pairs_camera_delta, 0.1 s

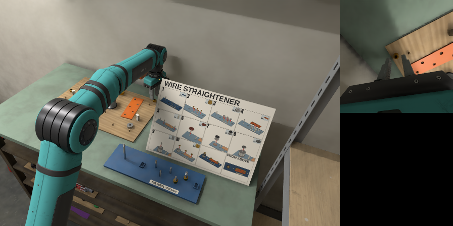R -76 -88 1164, -6 74 67, -60 50 -62, 29. Camera 763, 7 -74 -67

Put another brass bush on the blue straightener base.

position x=+1 y=+2 z=+2 rotation rx=+0.1 ry=+0.0 rz=-0.1
